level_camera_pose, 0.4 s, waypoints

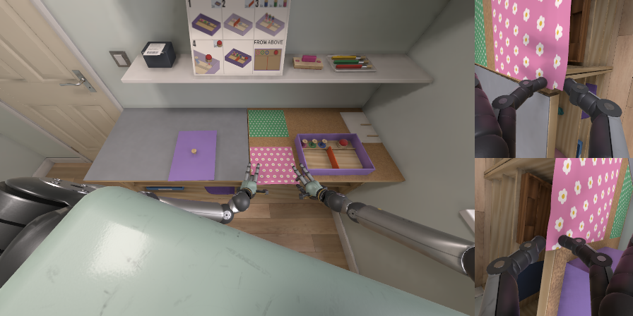R 328 793 346, -35 66 66, -22 -75 63, 15, tips 0 -20 145, 23 101 131, 0 13 147, -23 100 131. L 88 793 349, 33 67 66, -1 70 -71, 18, tips 0 20 145, 23 -100 132, 0 -16 146, -23 -102 130. Base. Head 19 57. Camera 799, 0 84 54, 100 0 0
R582698337465566566478425563015t500500500i500500500m500500500r500500500 L522698337533567566499570429018t500500500i500500500m500500500r500500500 B500500500 E500500

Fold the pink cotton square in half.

R582698336465566566478425563000t500509500i500502498m500492500r500503497 L522698337533567567500571430005t500492500i500497497m500506500
